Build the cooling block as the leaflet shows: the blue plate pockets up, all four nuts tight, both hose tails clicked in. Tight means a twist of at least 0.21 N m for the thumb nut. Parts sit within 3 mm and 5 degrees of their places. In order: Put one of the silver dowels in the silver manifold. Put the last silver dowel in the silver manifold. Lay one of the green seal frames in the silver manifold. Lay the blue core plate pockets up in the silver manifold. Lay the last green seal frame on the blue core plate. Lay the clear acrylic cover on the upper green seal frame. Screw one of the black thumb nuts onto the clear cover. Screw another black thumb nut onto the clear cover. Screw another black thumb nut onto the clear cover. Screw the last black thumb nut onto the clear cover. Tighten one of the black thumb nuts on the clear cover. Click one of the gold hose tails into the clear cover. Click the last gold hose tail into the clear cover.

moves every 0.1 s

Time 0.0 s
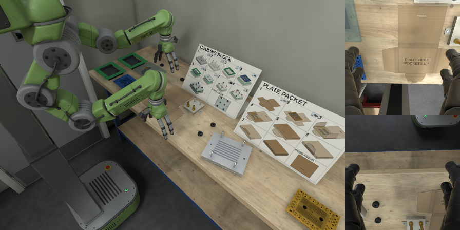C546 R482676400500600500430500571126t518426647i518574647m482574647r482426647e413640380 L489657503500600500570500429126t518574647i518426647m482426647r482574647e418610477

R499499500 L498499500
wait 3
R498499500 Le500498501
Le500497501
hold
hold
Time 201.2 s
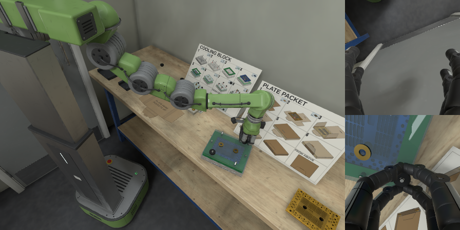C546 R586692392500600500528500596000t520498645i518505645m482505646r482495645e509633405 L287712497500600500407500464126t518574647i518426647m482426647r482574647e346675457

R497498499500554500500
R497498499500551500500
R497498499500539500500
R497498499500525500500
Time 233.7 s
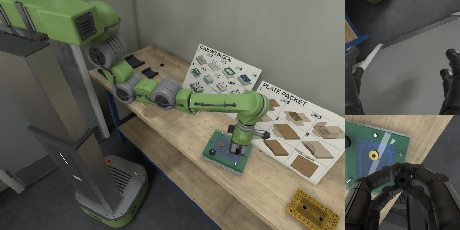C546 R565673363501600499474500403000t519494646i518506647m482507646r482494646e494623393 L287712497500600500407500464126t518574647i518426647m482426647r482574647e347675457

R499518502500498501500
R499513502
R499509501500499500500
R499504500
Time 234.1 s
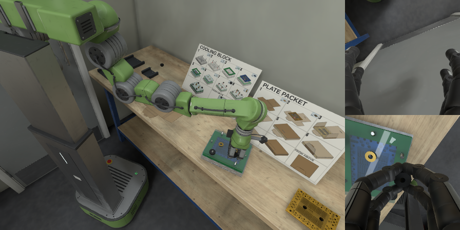C546 R564679364500600500476500403000t519494646i518506647m482507646r482494646e494626393 L287712497500600500407500464126t518574647i518426647m482426647r482574647e347675457

R500500500
hold
hold
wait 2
R498499501
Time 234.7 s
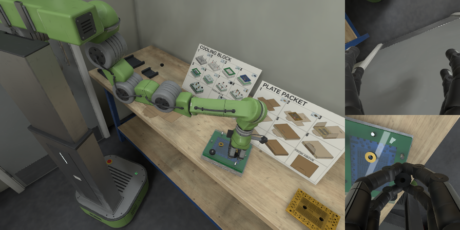C546 R565679364500600500476500403000t519494646i518506647m482507646r482494646e494626393 L287712497500600500407500464126t518574647i518426647m482426647r482574647e347675457

hold
R498499501
hold
hold
hold
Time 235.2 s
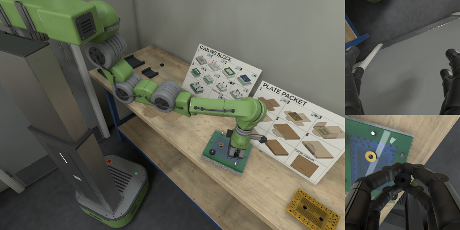C546 R564679364500600500476500403000t519494646i518506647m482507646r482494646e494626394 L287712497500600500407500464126t518574647i518426647m482426647r482574647e347675457

R509507497
R517514495
R513514496500501500500
R504512499
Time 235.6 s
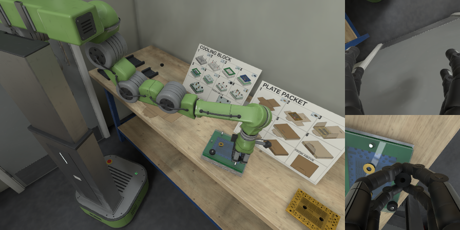C546 R569685362499600500475500403000t519494646i518506647m482507646r482494646e498626392 L287712497500600500407500464126t518574647i518426647m482426647r482574647e347675457

R499508500
R498503500
hold
R499500501
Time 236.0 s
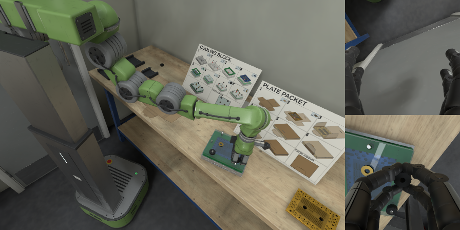C546 R569686362500600500475500403000t519494646i518506647m482507646r482494646e498627392 L287712497500600500407500464126t518574647i518426647m482426647r482574647e347675457

hold
hold
hold
R499500500
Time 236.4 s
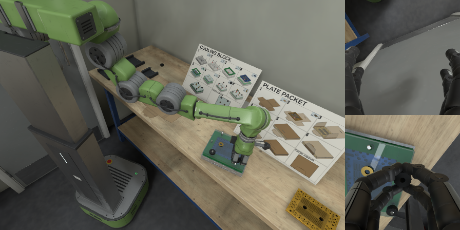C546 R569687363500600500475500403000t519494646i518506647m482507646r482494646e498627392 L287712497500600500407500464126t518574647i518426647m482426647r482574647e347675457

R499501500
R499502500
R499503500
R499503500
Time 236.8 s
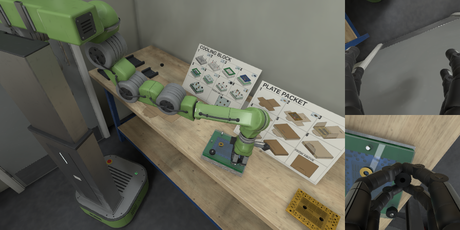C546 R569688363500600500475500403000t519494646i518506647m482507646r482494646e498628392 L287712497500600500407500464126t518574647i518426647m482426647r482574647e347675457

R499503500
R499503500
R499503500
R499502500
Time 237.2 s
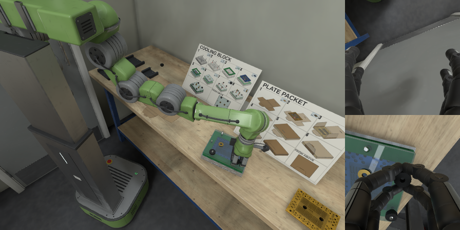C546 R569690362500600500475500403000t519494646i518506647m482507646r482494646e498629392 L287712497500600500407500464126t518574647i518426647m482426647r482574647e347675457

R499503500
R499503500
R499502500
R499500500t499508496i500487493m500489495r500513494
